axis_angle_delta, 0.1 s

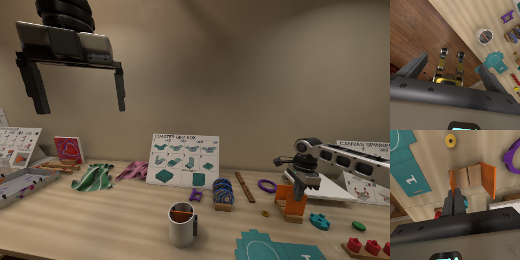R 344 -587 114, 0 1 -100, 83 -56 0, 2. L 446 41 474, 0 0 -100, 0 -100 0, 110. Base. Camera 125 -40 490, 88 -42 -24, -43 -90 0

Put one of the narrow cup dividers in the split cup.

right position: 0.1 0.1 5.0; rotation: 0.28 0.93 -0.23 0.1; gripper: 0.0
left position: 0.0 0.0 0.0
base: 0.0 0.0 0.0
